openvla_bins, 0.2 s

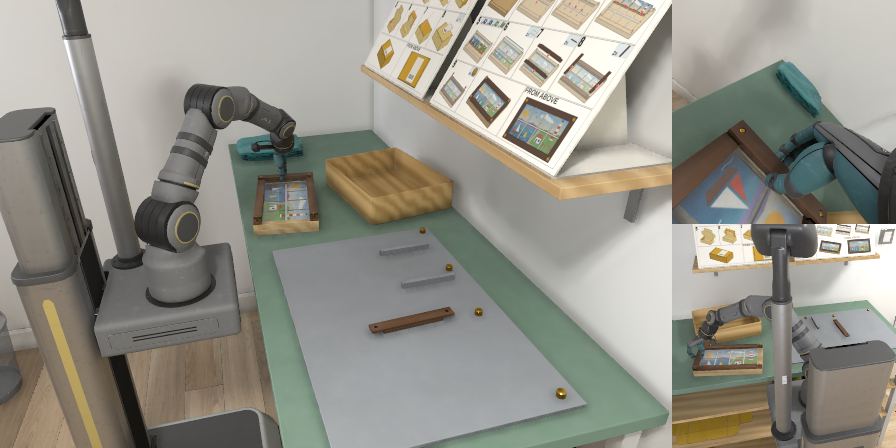R -163 -149 1582, 4 89 46, -10 -45 89, 17, tips 13 24 104, 18 53 106, 4 54 105. Base. Camera 631, -3 -89 -45

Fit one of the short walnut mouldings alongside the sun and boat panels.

128 131 129 128 128 128 8 128 128 128 128 128 128 128 128 128 128 128 128
